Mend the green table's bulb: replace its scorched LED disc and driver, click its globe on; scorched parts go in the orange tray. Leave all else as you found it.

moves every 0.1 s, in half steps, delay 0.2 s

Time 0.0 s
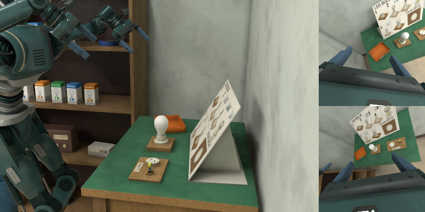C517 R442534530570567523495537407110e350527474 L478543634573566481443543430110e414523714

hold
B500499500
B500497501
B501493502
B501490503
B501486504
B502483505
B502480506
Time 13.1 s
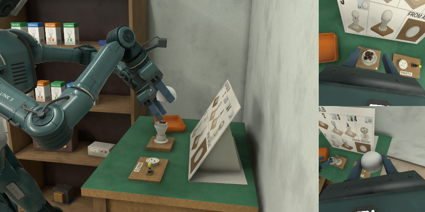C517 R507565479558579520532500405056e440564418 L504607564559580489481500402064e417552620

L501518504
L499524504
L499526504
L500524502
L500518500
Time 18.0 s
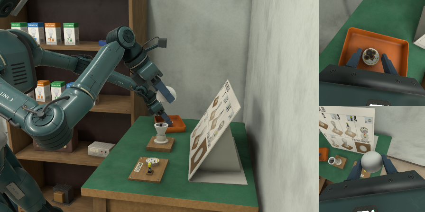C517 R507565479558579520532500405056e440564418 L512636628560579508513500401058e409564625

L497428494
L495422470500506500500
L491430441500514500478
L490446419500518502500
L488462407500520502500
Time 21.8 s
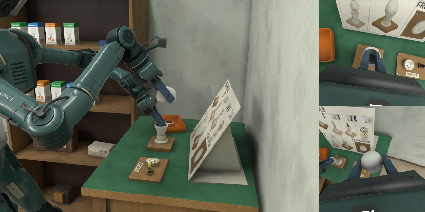C517 R507565479558579520532500405056e440564418 L503616564559580489481500402016e417557620

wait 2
L500492502
L500480500
L500466500
L501456504
L506446523500496500500
L511444545500492500500
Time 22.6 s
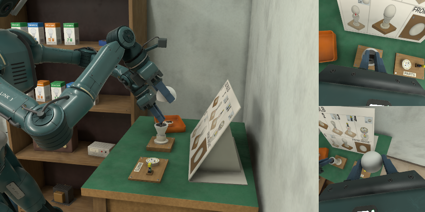C517 R507565479558579520532500405056e440564418 L503611565559580489481500402016e417555620

L515466573500486500500e485476521
L520494592500482500500
L523512600500480498500
L521522598500480498500
L521528596500482498500
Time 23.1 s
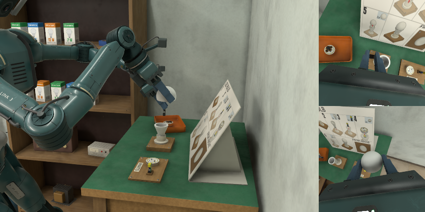C517 R507565479558579520532500405056e440564418 L507603582560580496493500400016e413549625

L521536596500482498500
L520544590500484498500
L519552582500486500500
L513564559500488500500
L507574533e508526487
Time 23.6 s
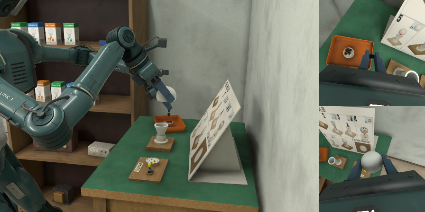C517 R507565479558579520532500405056e440564418 L513612607561579505509500400016e409553628

L504566514502496498500
L503550504
L500534500500500500500
L500522500
hold
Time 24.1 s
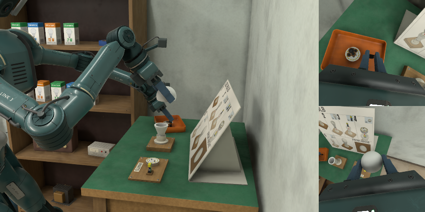C517 R507565479558579519532500405056e440564418 L514628614561579508514500401016e411560624

L500504498500500500512
hold
hold
hold
hold
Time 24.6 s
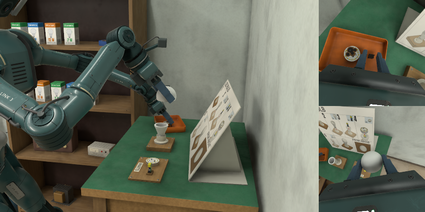C517 R507565479558579520532500405056e440564418 L514630614561579508513500401028e412562624

hold
L500486500
L500470500
L497442496
L496424486500502500500
L491426457500506500500
L486444421500510502508
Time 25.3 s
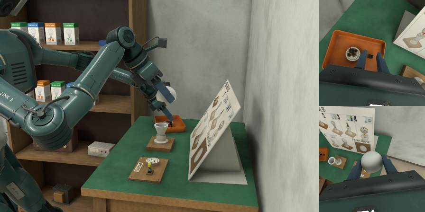C517 R507565479558579520532500405056e440564418 L514624613561579508513500401028e411559625

L481458402500510502500
L480468394500510502500e518482487
L480478394500510502500e522484483
L479484392500510502500
L479490392500510502500
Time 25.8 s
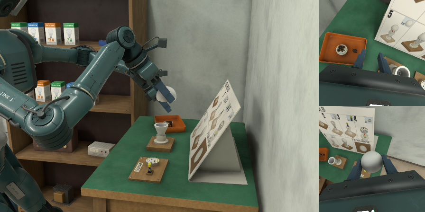C517 R507565479558579519532500405056e440564418 L510609593561580504506500400036e412553626

L479494390500510500500
L479498390500510500500
L477502390500508502500
L479504390498508502500e537504448
L479508392498508500500e536502444
